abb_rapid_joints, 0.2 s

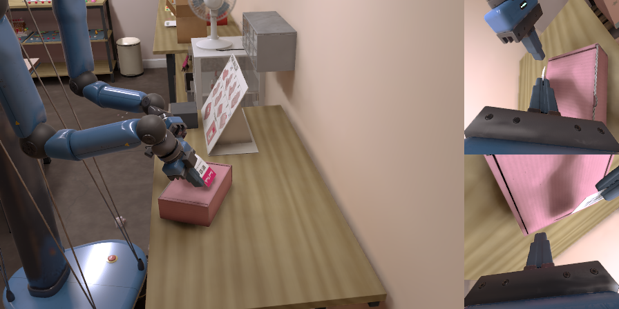R joints 2 3 103 18 -81 13, 546 -163 897, 43 29 -86, 14 92 38, 0. L joints -25 -8 102 36 -37 69, 492 -62 922, 60 -67 -43, -52 8 -85, 0. Torso joints 733. Base. Camera 774 -1165 1569, -11 86 -50, 99 12 -1
T_ROB_R: MoveAbsJ [1.7,2.9,103.3,17.6,-80.6,12.6], vmax, fine, tool0;
T_ROB_R: g_MoveTo 0.0;
T_ROB_L: MoveAbsJ [-24.6,-8.1,102.2,36.4,-37.3,68.7], vmax, fine, tool0;
T_ROB_L: g_MoveTo 0.2;
Set_torso [732.6];
Set_base [0.0,0.0,0.0];

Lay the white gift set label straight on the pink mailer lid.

T_ROB_R: MoveAbsJ [1.6,2.8,103.5,17.6,-80.6,12.7], vmax, fine, tool0;
T_ROB_L: MoveAbsJ [-26.1,-7.2,101.8,33.8,-36.9,71.6], vmax, fine, tool0;
T_ROB_L: g_MoveTo 0.3;
